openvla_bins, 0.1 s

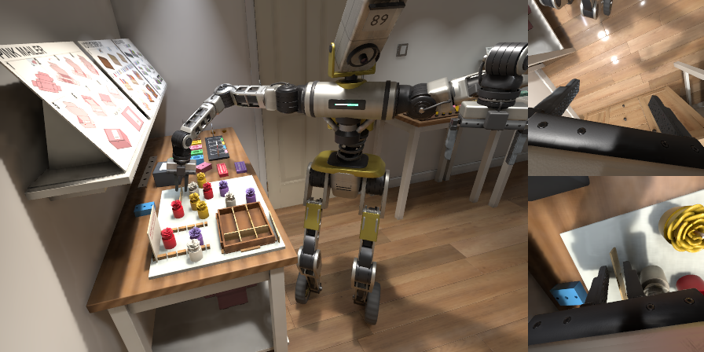R -340 49 1148, -14 90 42, 97 3 24, 24. L 499 -46 650, 7 88 46, 92 12 -37, 110. Base. Camera 597, -7 -88 -46

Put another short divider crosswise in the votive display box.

127 129 129 128 128 128 56 128 128 128 128 128 128 255 128 128 128
